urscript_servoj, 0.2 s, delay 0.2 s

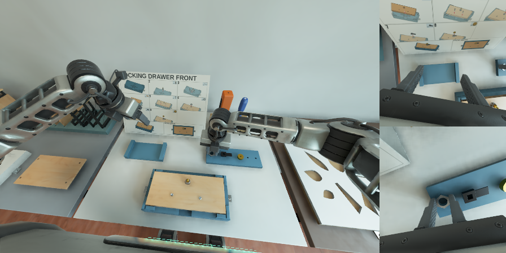R joints 65 24 -92 93 -114 80 78, 409 -67 29, 0 0 -100, -12 -99 0, 27. L joints 43 57 -40 124 -118 93 35, 426 234 197, 33 -10 -94, -29 -96 0, 80. Torso joints 465. Base. Camera 117 7 535, 65 6 -76, 9 -100 0
servoj([1.1318, 0.4252, -1.6053, 1.6236, -1.9838, 1.3882, 1.3651]) # right
rq_move(193) # right
servoj([0.7546, 0.9910, -0.7035, 2.1642, -2.0581, 1.6194, 0.6043]) # left
rq_move(71) # left
set_torso([0.465])
set_base([0.000, 0.000, 0.0000])

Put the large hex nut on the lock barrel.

servoj([1.2193, 0.4508, -1.5893, 1.7141, -1.9098, 1.4516, 1.1220]) # right
rq_move(255) # right
set_base([0.000, 0.000, 0.0001])
